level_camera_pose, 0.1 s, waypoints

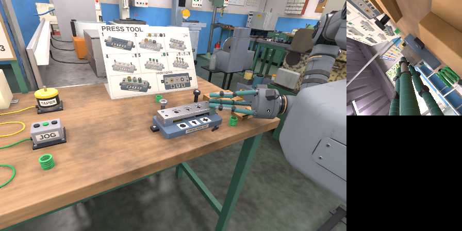R 156 264 575, -98 9 18, 9 100 -1, 26. Camera 335, 3 50 87, 100 -7 0
R539566394402509518509600499026

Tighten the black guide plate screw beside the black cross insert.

R541566393402509518509600498026
